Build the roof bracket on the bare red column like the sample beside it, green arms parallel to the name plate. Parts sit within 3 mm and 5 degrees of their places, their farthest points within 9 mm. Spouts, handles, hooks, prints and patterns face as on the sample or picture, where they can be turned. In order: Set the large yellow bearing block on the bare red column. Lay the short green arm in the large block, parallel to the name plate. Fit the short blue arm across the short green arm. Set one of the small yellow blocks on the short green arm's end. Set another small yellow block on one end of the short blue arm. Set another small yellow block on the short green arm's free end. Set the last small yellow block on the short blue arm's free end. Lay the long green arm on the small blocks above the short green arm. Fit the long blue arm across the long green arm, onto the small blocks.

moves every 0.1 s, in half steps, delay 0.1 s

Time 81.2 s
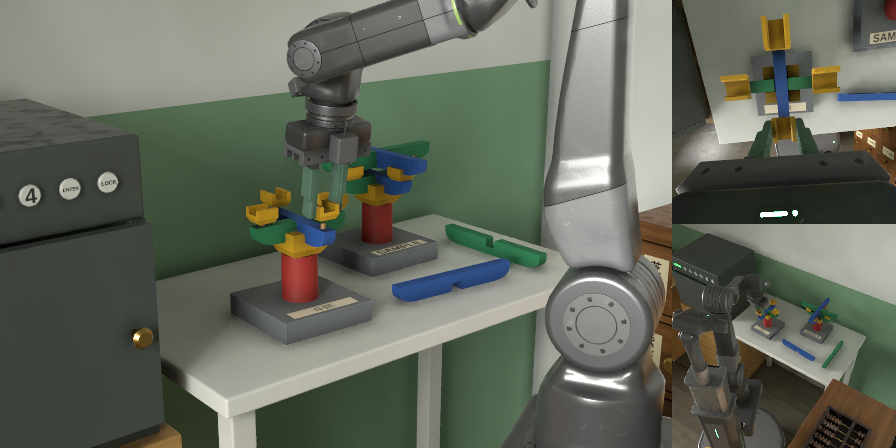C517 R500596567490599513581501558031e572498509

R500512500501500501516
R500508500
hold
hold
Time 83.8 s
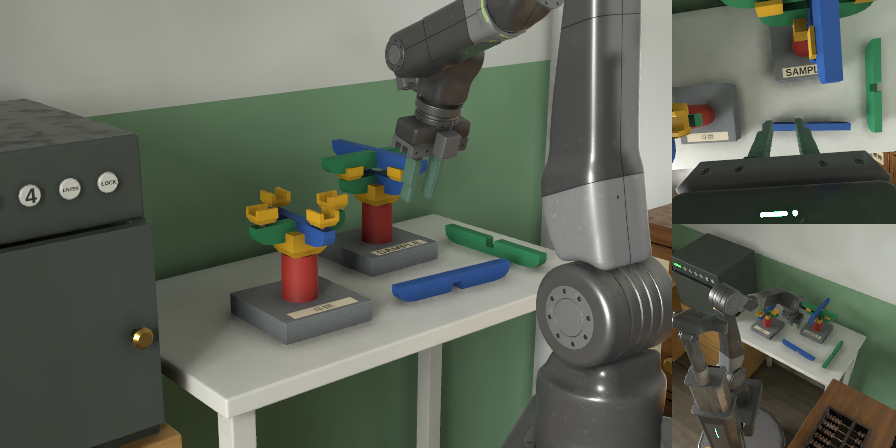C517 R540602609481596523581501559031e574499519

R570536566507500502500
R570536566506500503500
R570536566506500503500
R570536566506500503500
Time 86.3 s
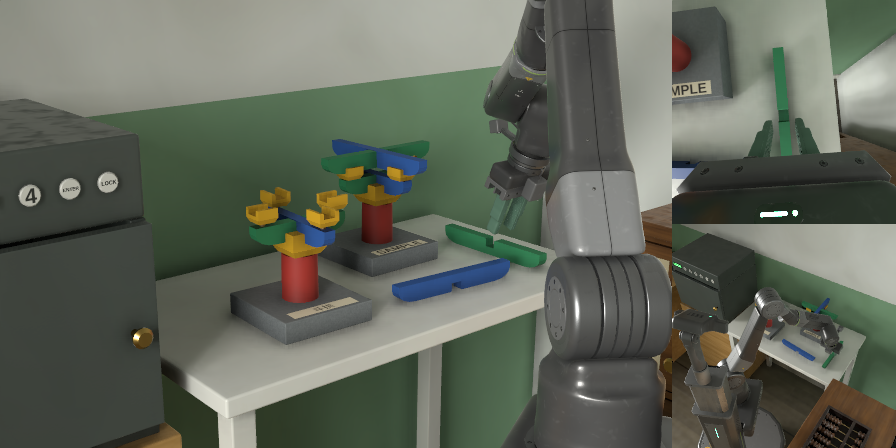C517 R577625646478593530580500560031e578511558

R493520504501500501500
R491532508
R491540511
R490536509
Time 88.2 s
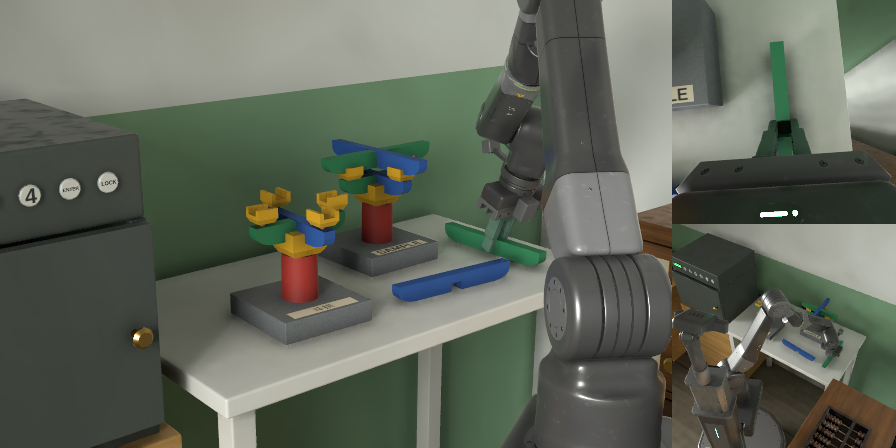C517 R574633649477593530580501560017e577515564

R502430493500496500500
R502412487500488500500
R501400480500478500500
R499394472500468500500
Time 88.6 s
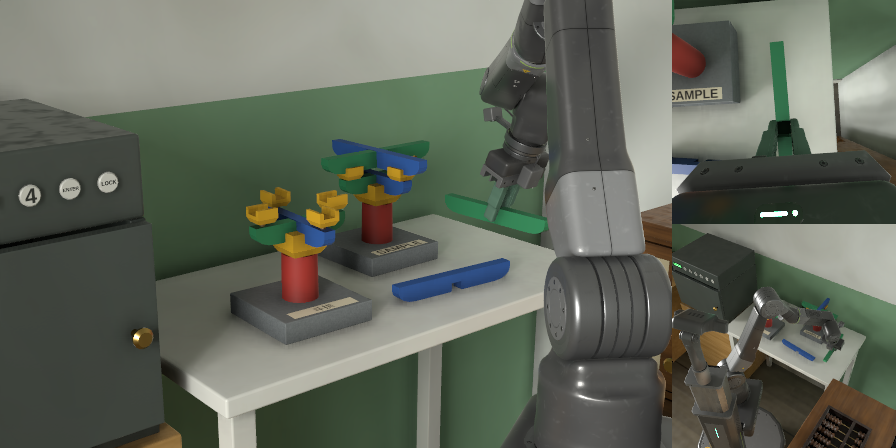C517 R574615647474593528574500567017e578509553

R495396464500464500500
R485402454500462500500
R476408444500462500500
R462418437501462501500
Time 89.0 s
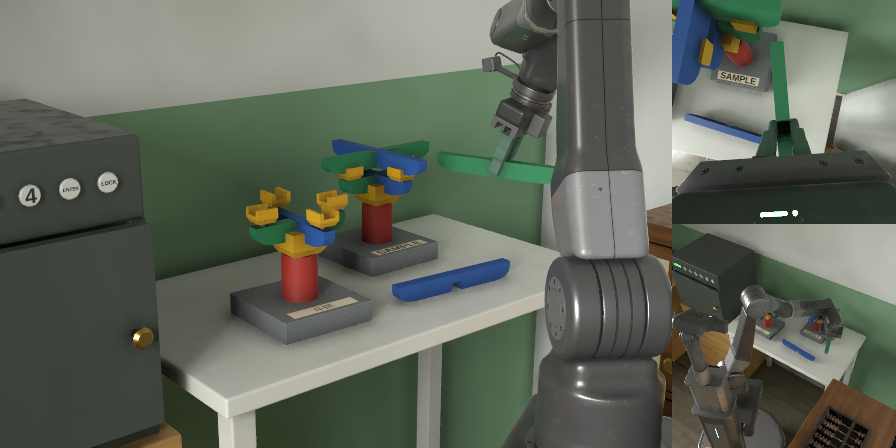C517 R571593637468593520553500585017e579503540

R449430432500462500500
R437442428500462500500
R430454426500462500500
R423464427499462501500
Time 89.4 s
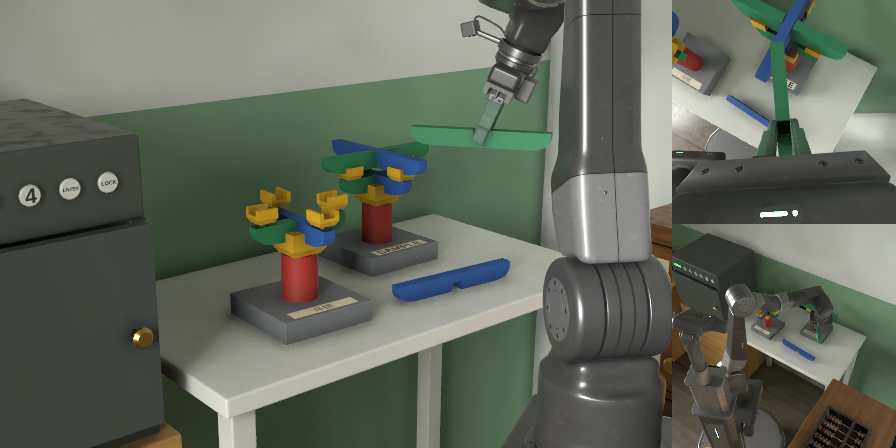C517 R557579620463593509523499597017e578500526

R417474429499462501500
R413482431500462500500
R411488432500462500500
R410494436500464500500
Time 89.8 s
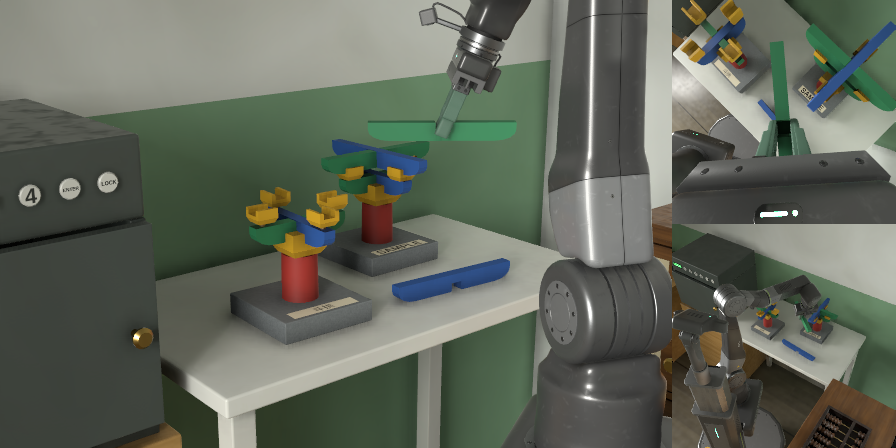C517 R538576606463593499495499600017e577498518

R408500438499464501500
R407504439499462501500
R407508442500462500500
R406514445501462501500
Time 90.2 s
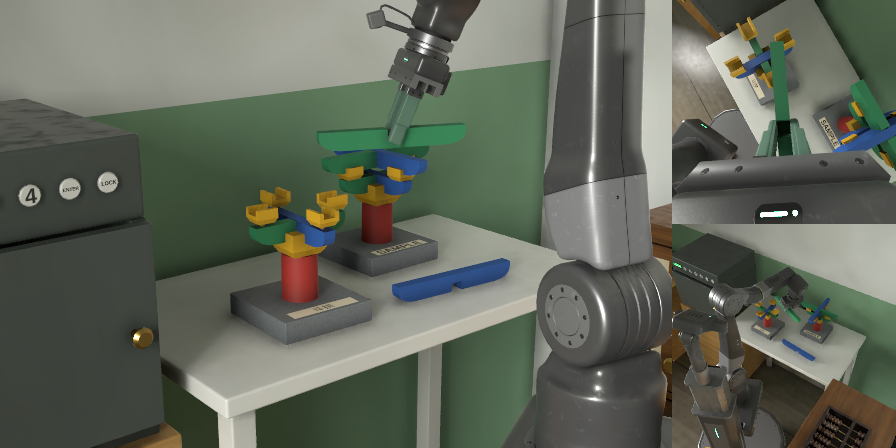C517 R521577594464593489470500595017e574498516

R406518445500464503500
R409522448499466501500
R413528452500470500500
R424532461500480500500
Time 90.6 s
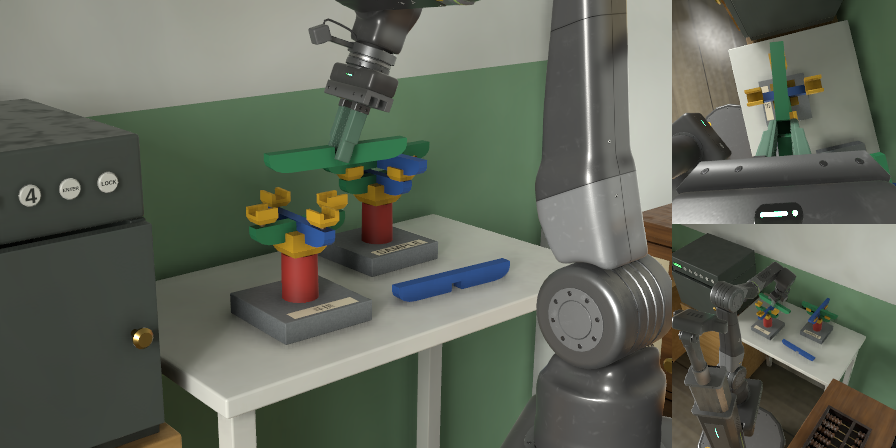C517 R499583582469593480445500584017e568499520

R439530469499488501500
R460528480
R479524489501498501500
R493512495
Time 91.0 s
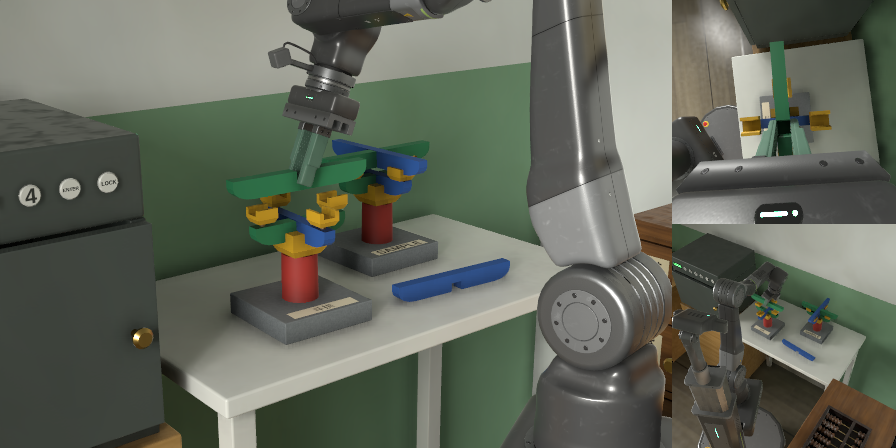C517 R491588578469593478442500581017e563500522

hold
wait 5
R503500500
hold
hold
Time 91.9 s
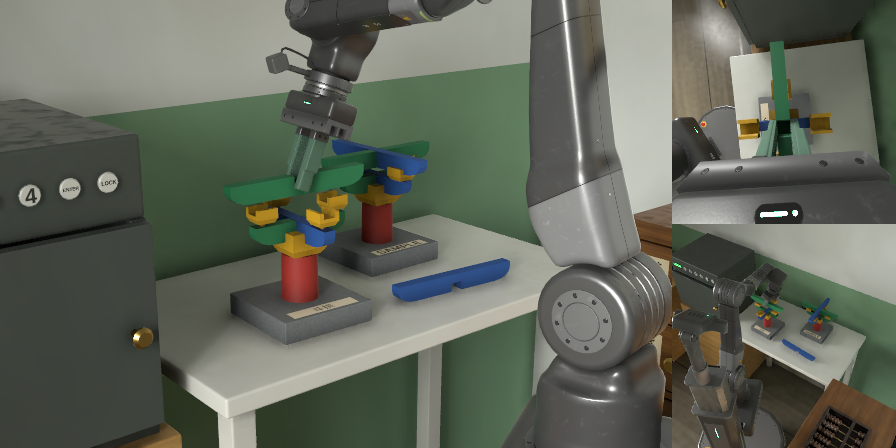C517 R491589578469593479442499581017e563500522

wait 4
R501504499
R501512499497500500500
R501518499
R501520499
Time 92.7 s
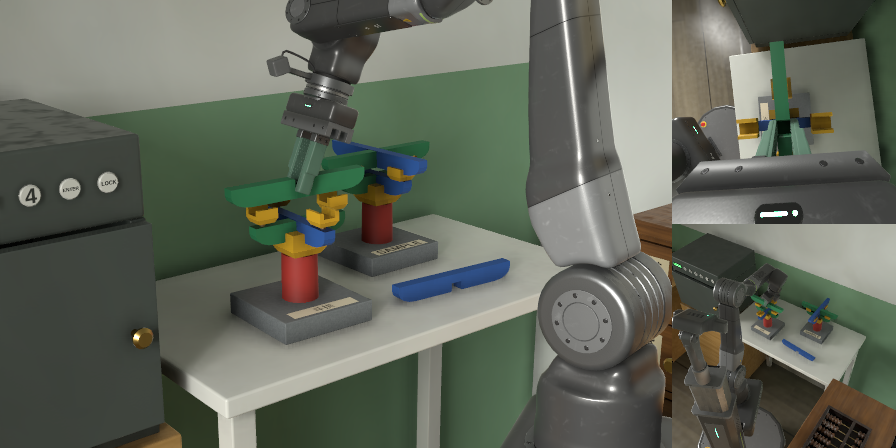C517 R491591578469592478442500581017e562501523

R501518499
R500518497
R500518497
R499522496
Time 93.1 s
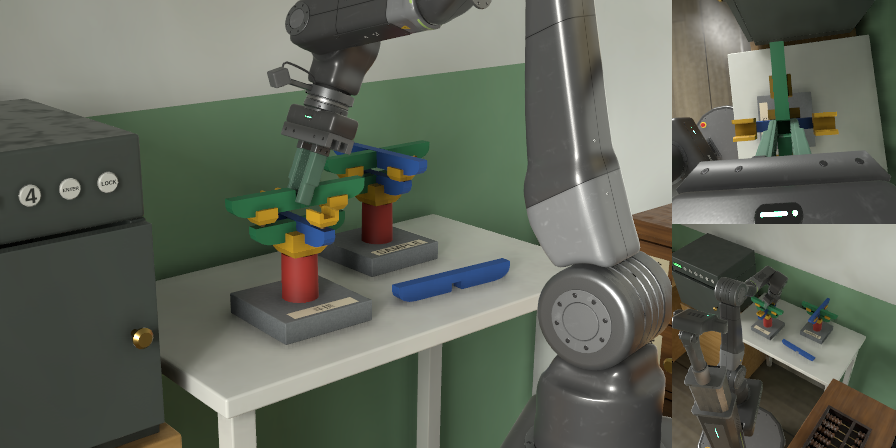C517 R491594578469592478442500581017e561501524

R499518496
hold
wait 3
R500506497
R501500499499500499516
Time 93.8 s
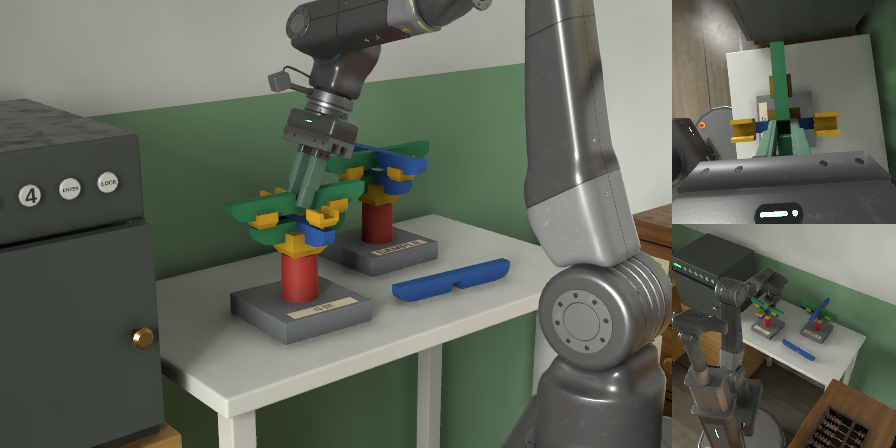C517 R491595578469592478442500581017e561501524

R501498499
hold
hold
hold
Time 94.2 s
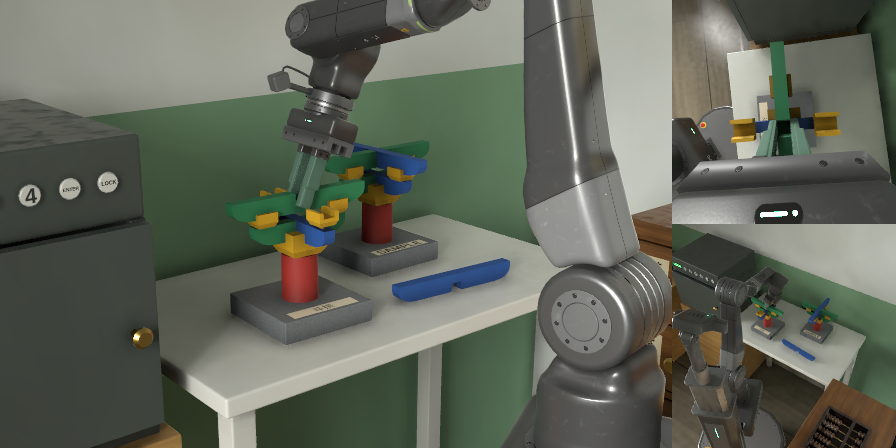C517 R491595578469592477442501581033e561501524

hold
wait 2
R504488502
R510478505
R521464511
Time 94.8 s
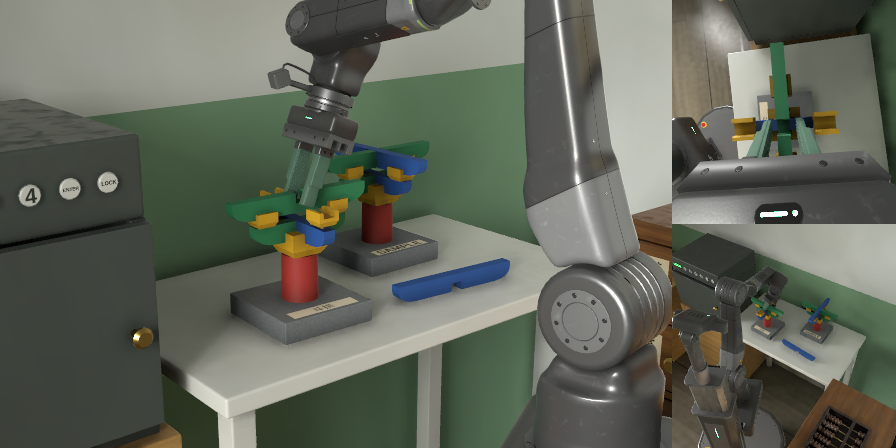C517 R493592579469592477442501581033e562501524

R532454520501500499500
R551450529506502492500
R569458537512502484500
R584474542515502478500
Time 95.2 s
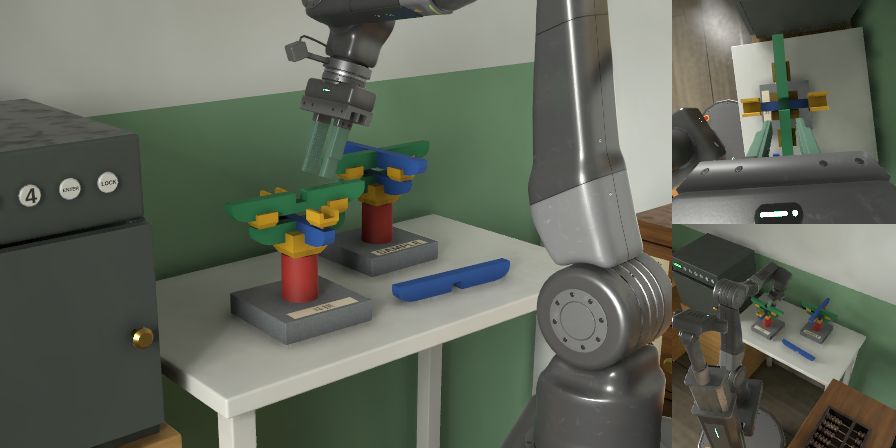C517 R503583585474595482443500582033e566500521

R594498541518502473500
R597522536520502471500
R592542530521502470500
R582562522521502470500
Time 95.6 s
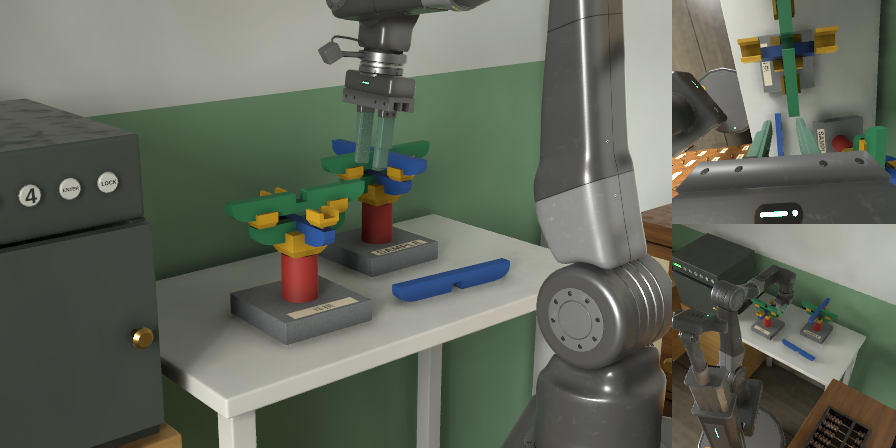C517 R523586593494600496444500583033e569499519

R573574518521502470500
R562584514520502468500
R549590512518502470500
R538592509518502473500
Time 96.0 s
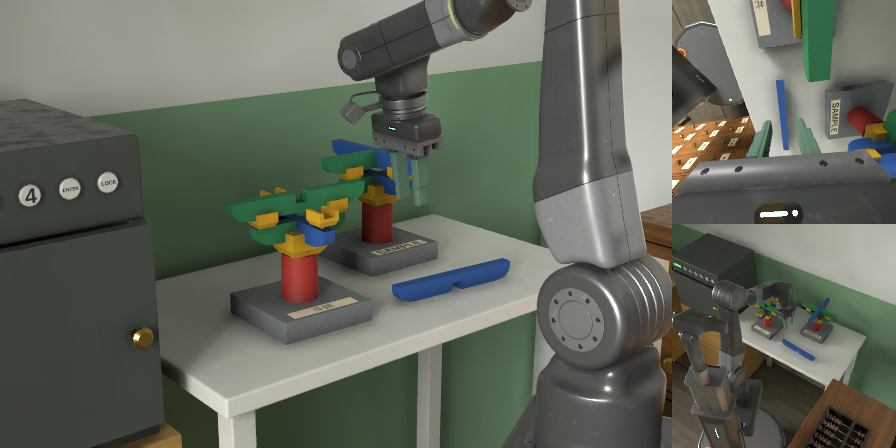C517 R536604597516598510446500584033e566500522

R531586510517500474500
R525574510514500479500
R518560508508500488500
R514542506503500494500
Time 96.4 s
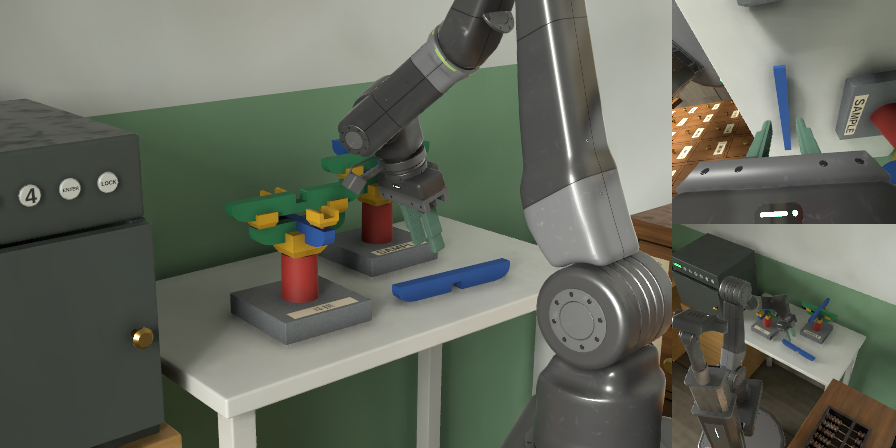C517 R542622600531593519446501584033e558503530

R511528503
R506514500
hold
hold
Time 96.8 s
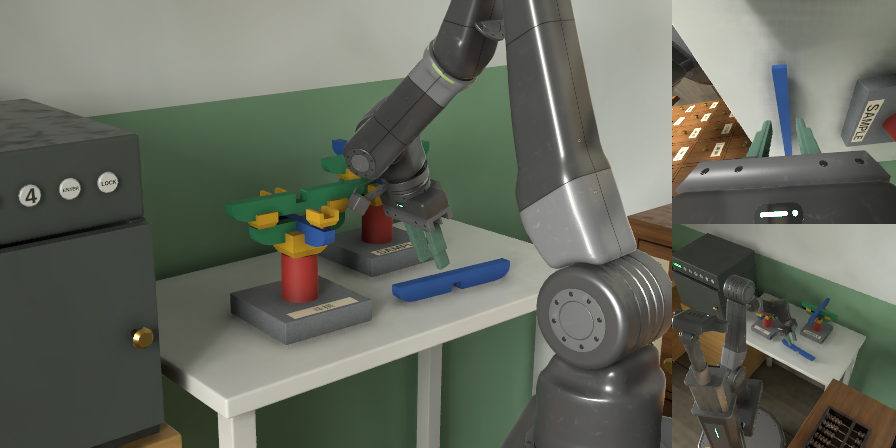C517 R543624600531593519446501584033e556504533

hold
R501498499
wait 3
R504510502503500500500
R507522505
R511536506
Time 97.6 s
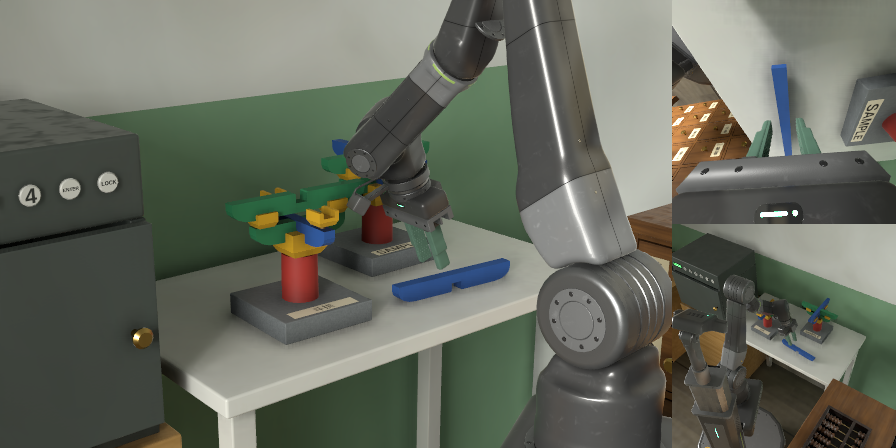C517 R544626601531593520446500584033e555505534

R514542509500502500500
R512536508
R510526505
R506512500
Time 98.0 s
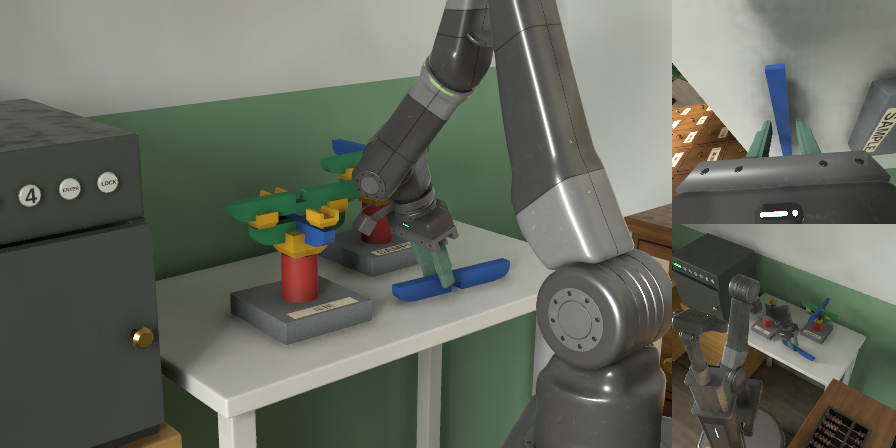C517 R546634603532593520447500585033e552508540

hold
hold
R501498499501500499466
hold
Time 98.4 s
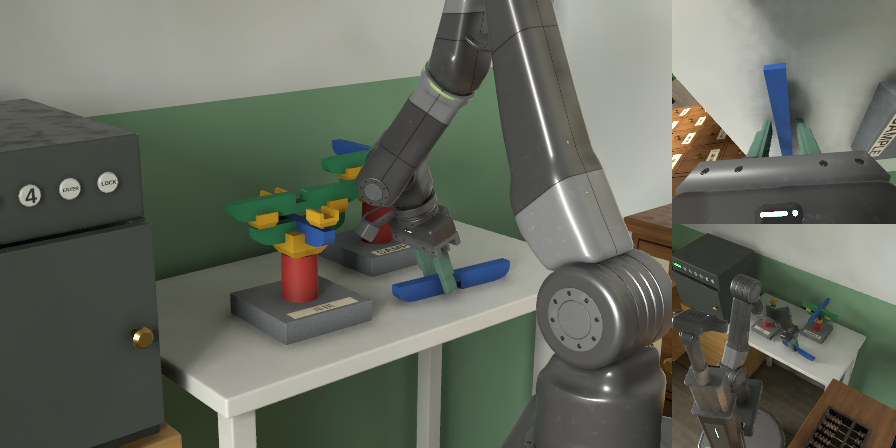C517 R547635603532593520447500585033e552508541

hold
hold
hold
hold
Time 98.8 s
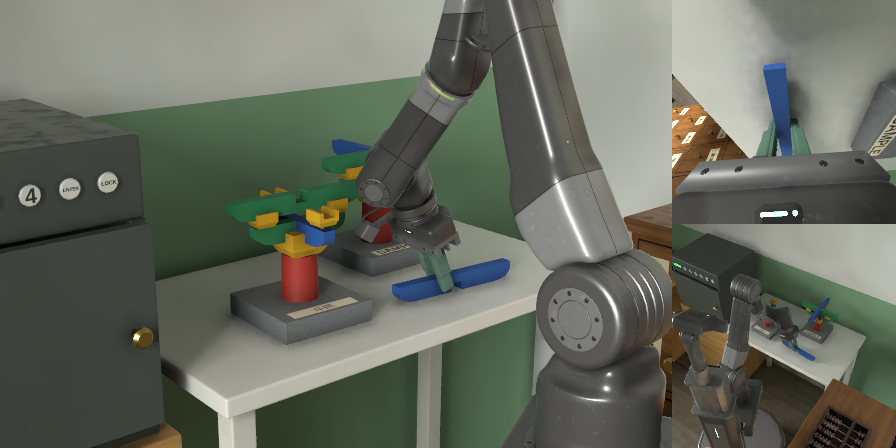C517 R547635603532592520447500585017e551508541

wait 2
R499486499
R500470497501498501500
R499452493501492501500
R498438486500484500500
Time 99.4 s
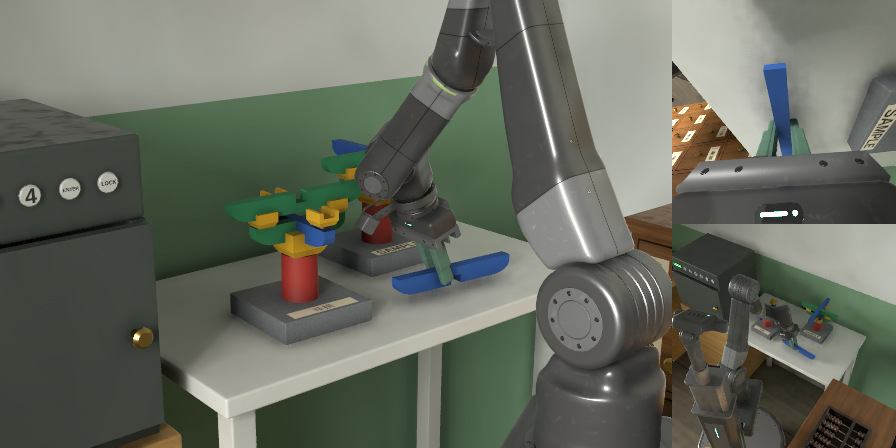C517 R546629602531593522445499583017e555505536

R495432483499472499500
R494434478500466500500
R491438476500464500500
R489440473500462500500
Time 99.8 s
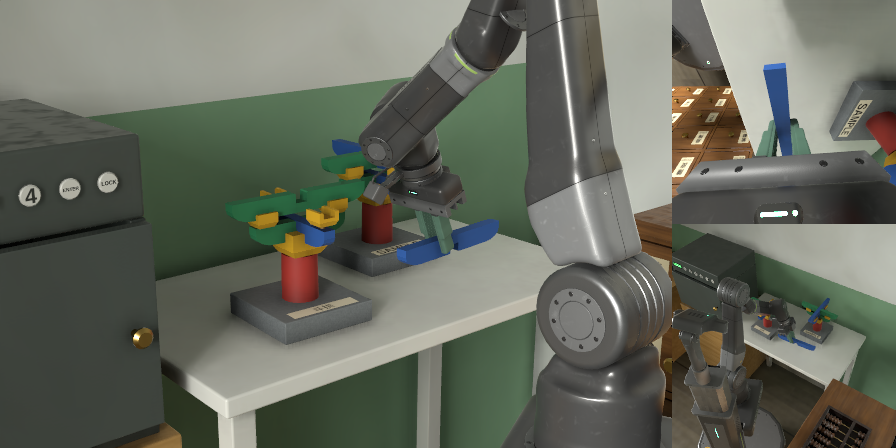C517 R544613597524593529424499565017e565500522

R486444470500462500500
R485444468500462500500
R480446466500462500500
R476448465500462500500
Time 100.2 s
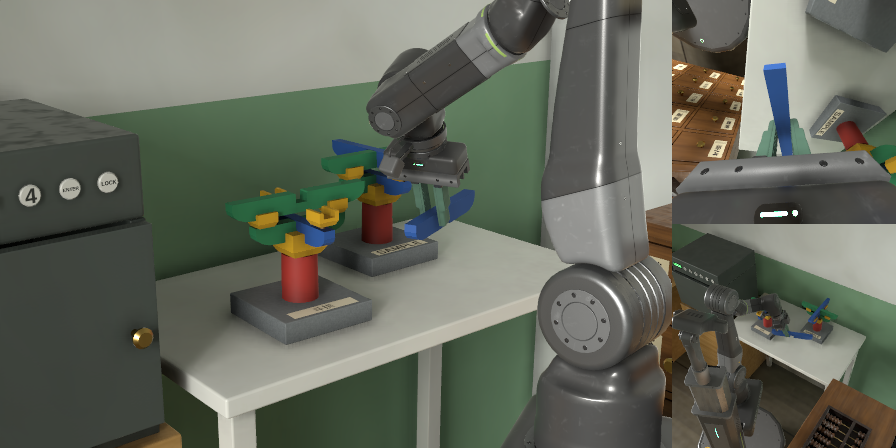C517 R541603591516593534410499544017e577498509

R472448466500462500500
R468450467500462500500
R465454467500462500500
R460456468499462499500
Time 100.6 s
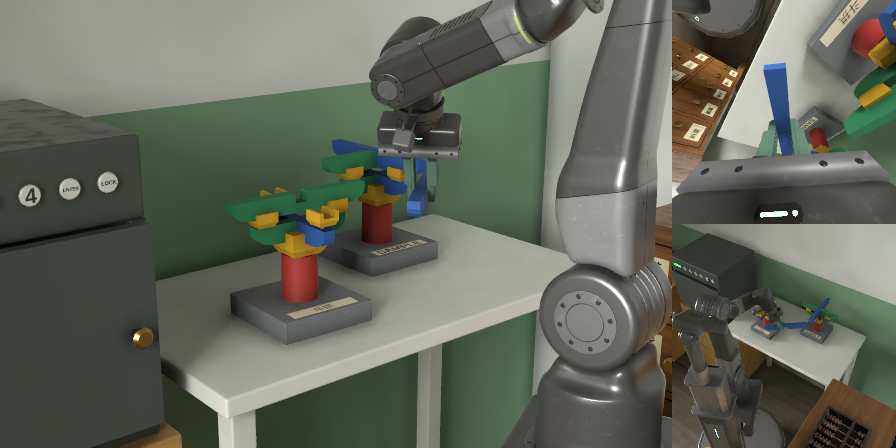C517 R535592584506592538401500516017e587498501

R455458471500462500500
R450462472500462500500
R446468473500462500500
R442472477500462500500
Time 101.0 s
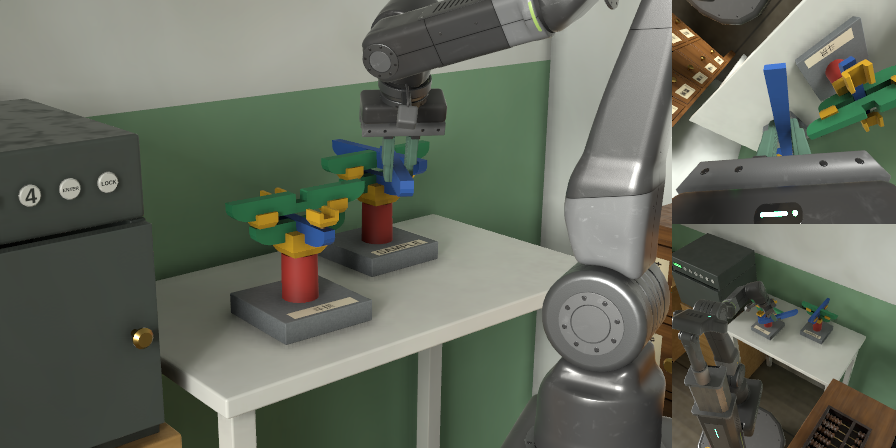C517 R524584578495592538401500487017e592498499

R437478481500462500500
R434484484500462500500
R431492490499462501500
R432500494499464501500
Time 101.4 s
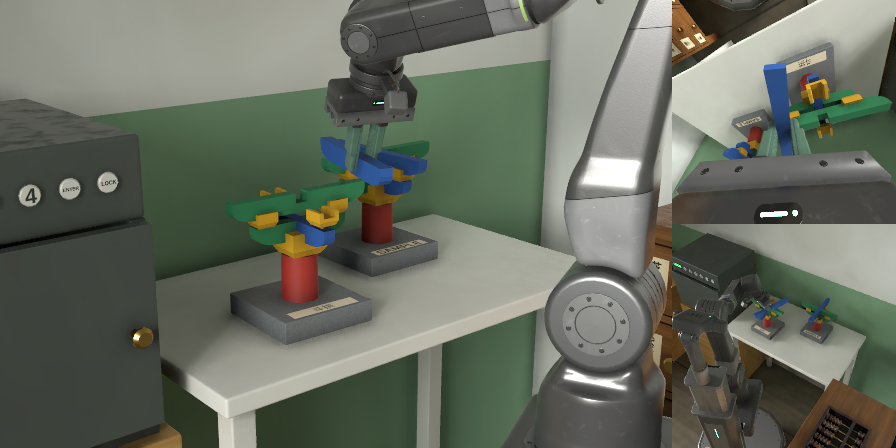C517 R510580574485593535409500459017e588498501

R432510497500468500500
R435516500501474501500
R453518502501486501500
R472516501
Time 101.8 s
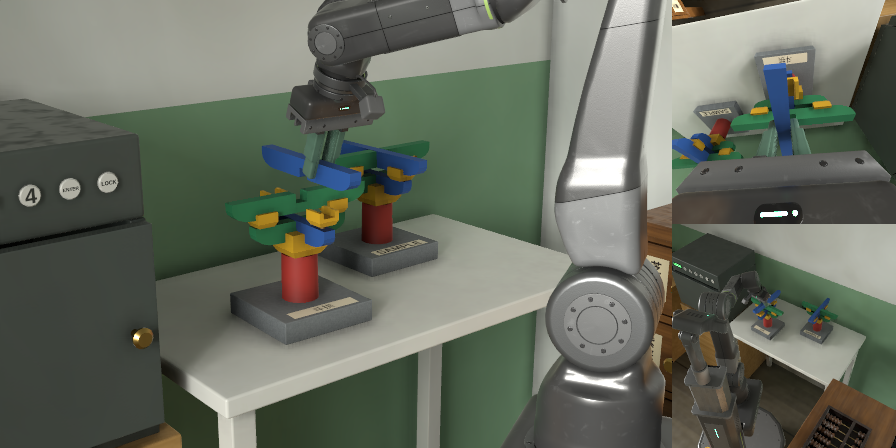C517 R497583574479592531418501443017e580497506

R487510501500498500500
hold
hold
hold
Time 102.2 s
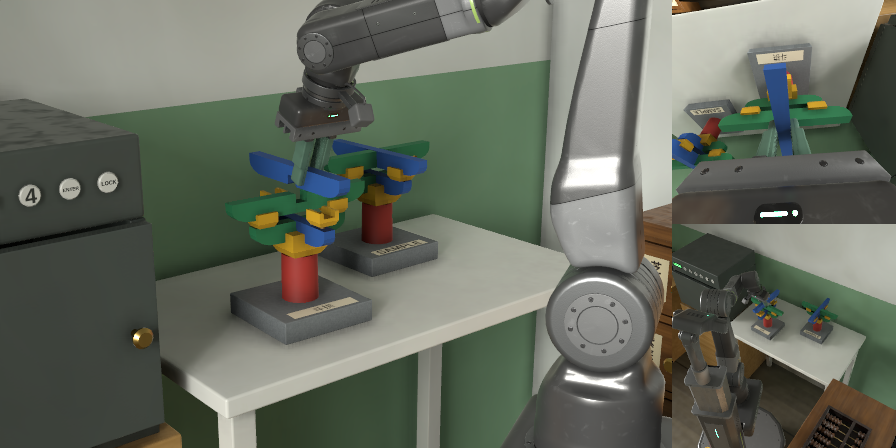C517 R495585574478593531419501442017e578497507

hold
R501506499
R503514500
R503520500499500501500
R500522500
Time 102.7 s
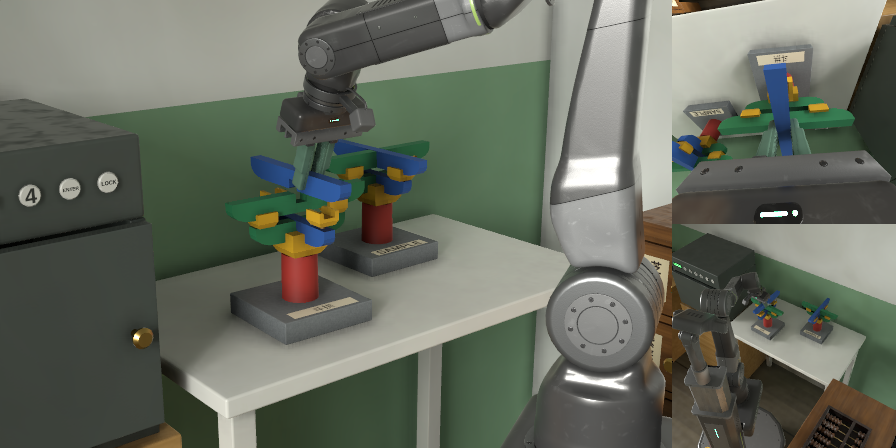C517 R495588574478593531418500442017e577498507

R500522500
R501524499
R501524499
R500522500
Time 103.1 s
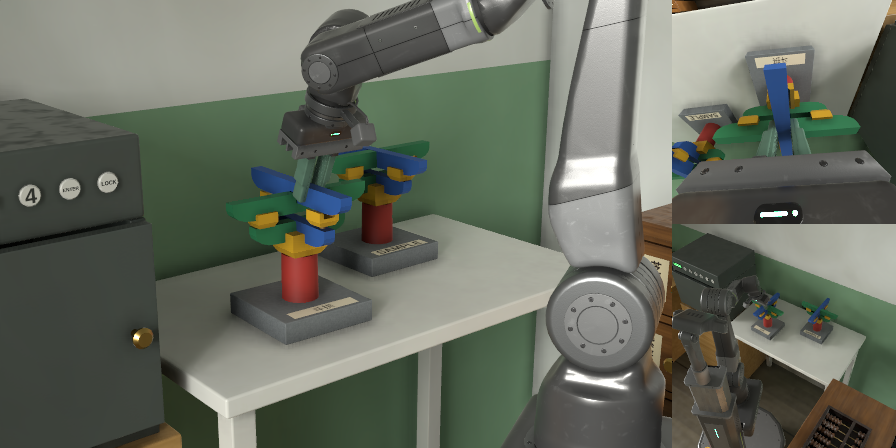C517 R495592574477592531419500442017e575498508

hold
R501508499
hold
hold
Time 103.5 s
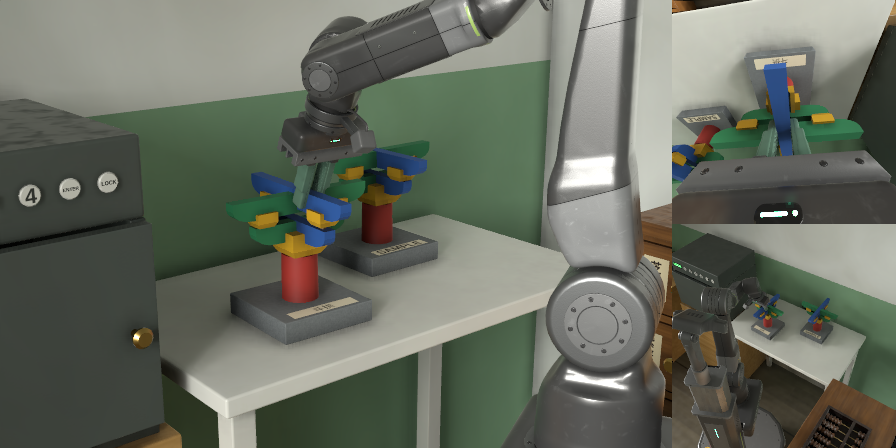C517 R495593574477592531419500442017e575498508

hold
R501502499
R501500499499502499516
hold
R500500500500500500500
hold
R501496499
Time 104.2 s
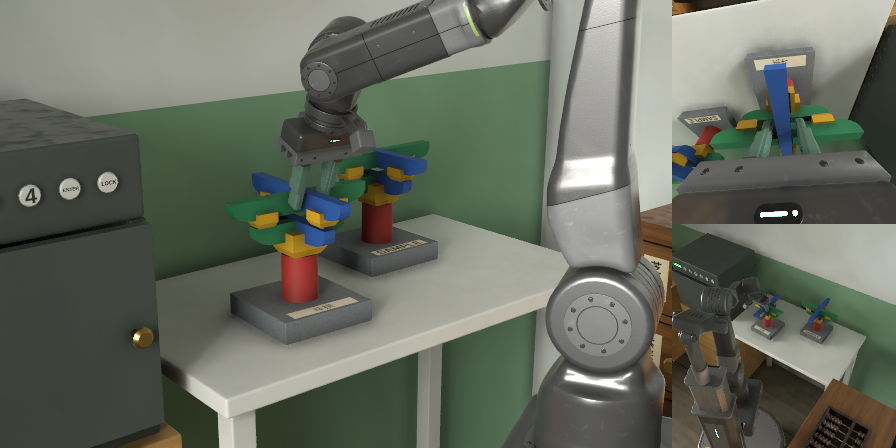C517 R495593574478592531418500442033e575498508

R501488499
R500478500
R499470501
R495466507
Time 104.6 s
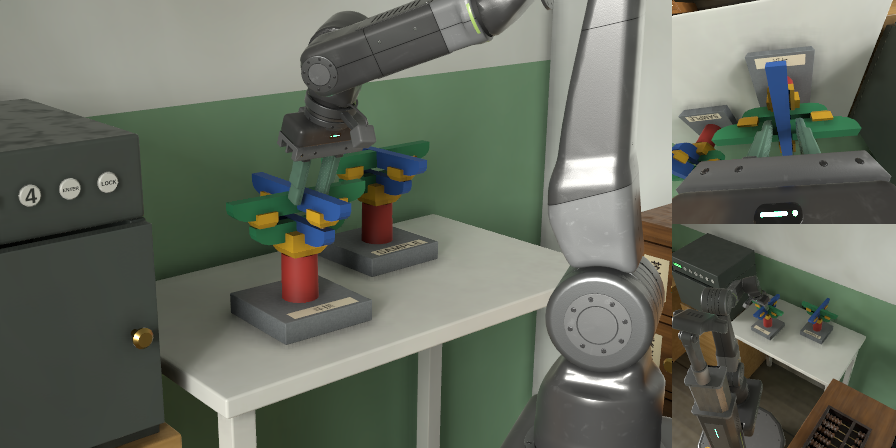C517 R495590574478592531418500442033e576498507

R489474515
R483486523
R483498526499500499500
R486502521
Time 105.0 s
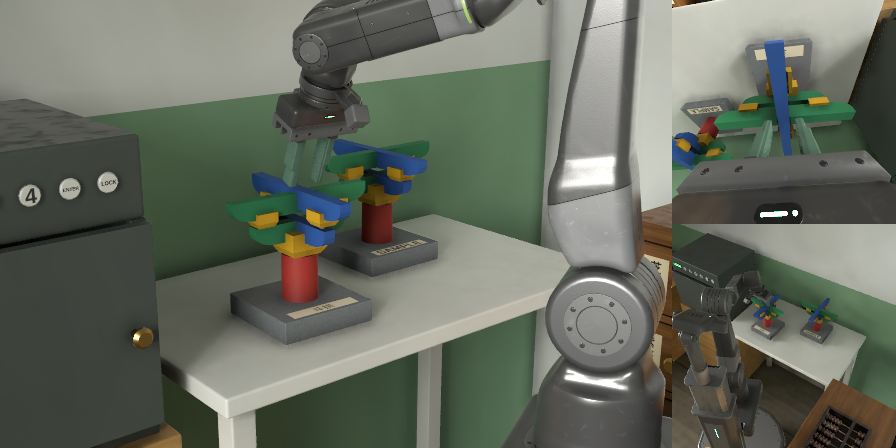C517 R492586579478593530418500442033e573498509

R492502510
R500500503
hold
R500498500500500500467
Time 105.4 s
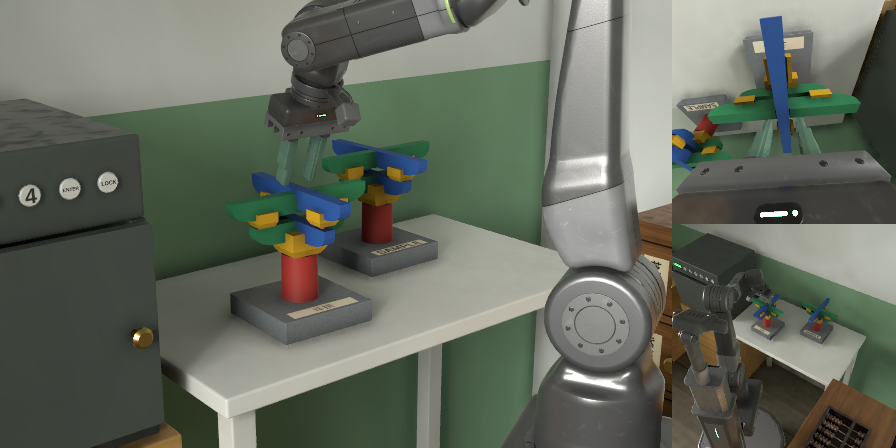C517 R491586580478593530418500442033e572498510

hold
hold
hold
hold
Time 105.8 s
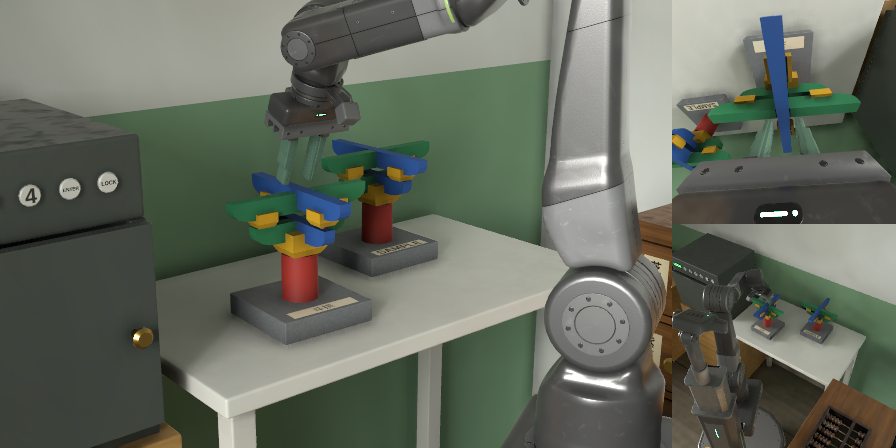C517 R491586580479593530418500442010e571498510

hold
R501500499
R501506499
R500514500
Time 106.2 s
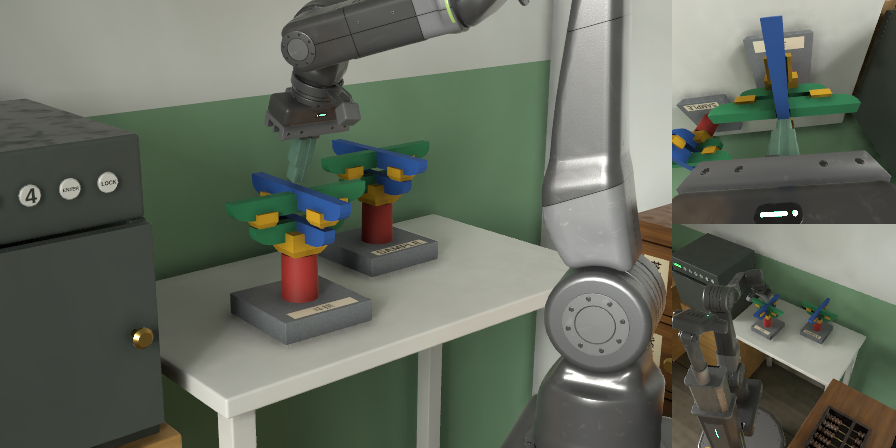C517 R491586580479593530418500442000e571498510

R499518501
R499520501
R500526500500500500500
R499530501
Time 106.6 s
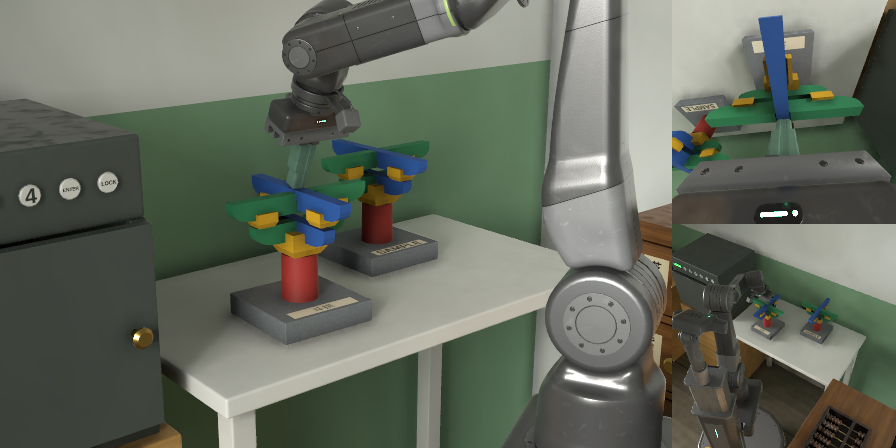C517 R491589580478593531418500442000e570498511

R499524501
hold
hold
R500514500
R501502499499500499540
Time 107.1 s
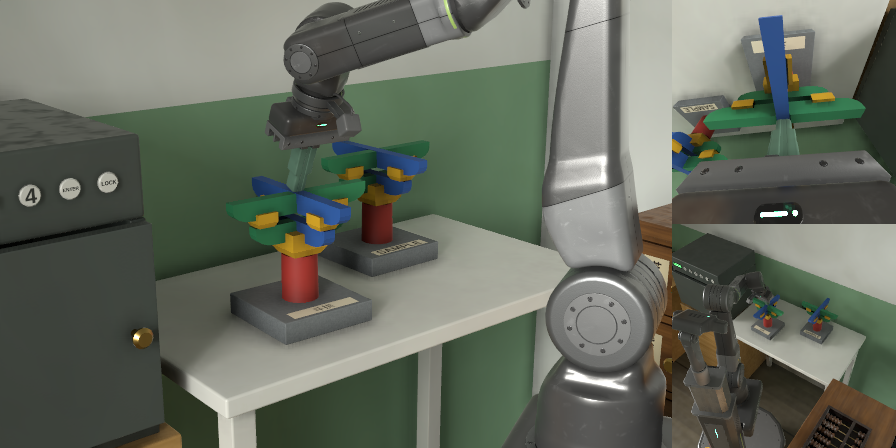C517 R491589580478592531418500442000e570498511

R501480499499500499540
R503454497500500500540
R508432490500500500540
R512426484500500500540
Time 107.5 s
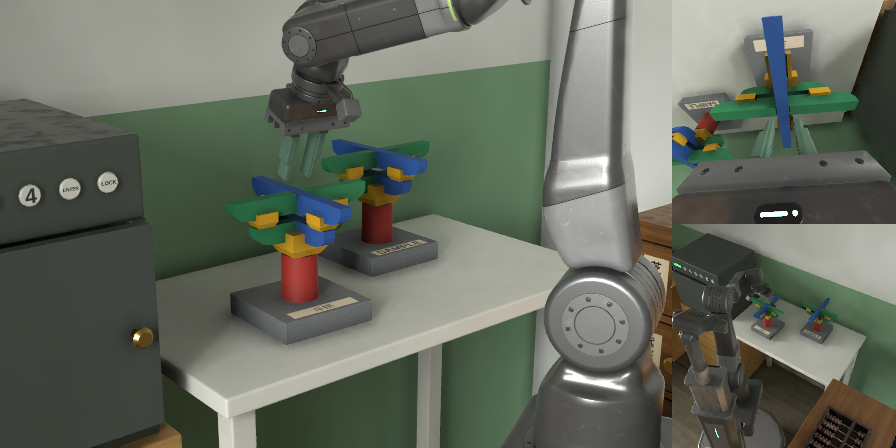C517 R491580579478593531418500442045e574498509

R512432481500500500524
R512444484
R509460489
R506476492
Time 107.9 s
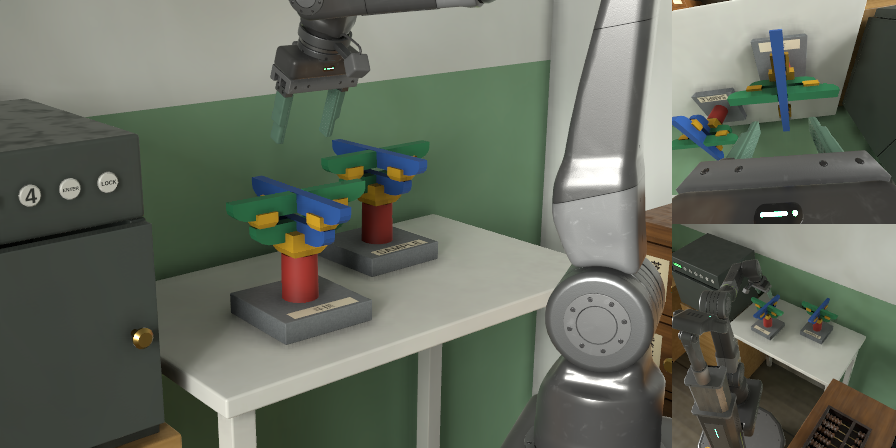C517 R494568576478593531418500442069e580497505

R502488496
R501496499
hold
hold
hold
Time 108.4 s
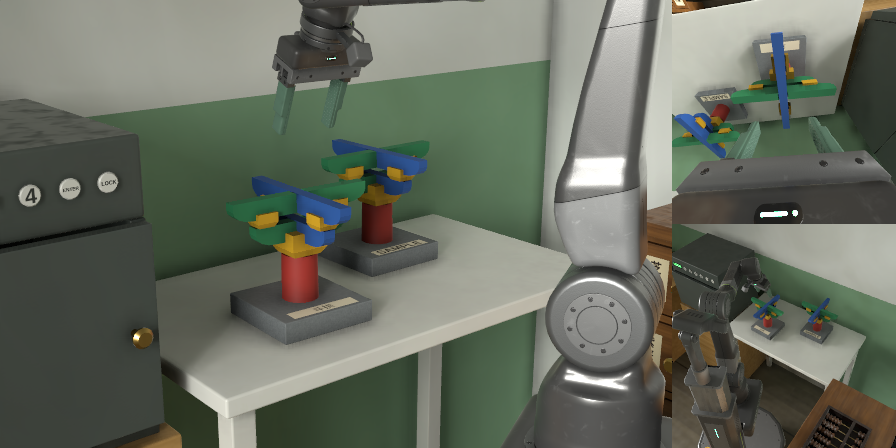C517 R494567575478593531418500442069e581497505

hold
hold
R499502501
hold
R500500500
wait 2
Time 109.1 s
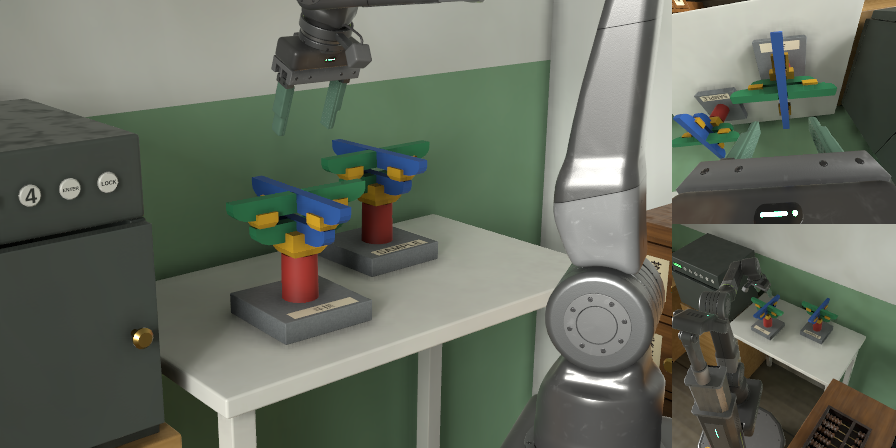C517 R494567576478593531418500442069e581497505

hold
hold
hold
hold
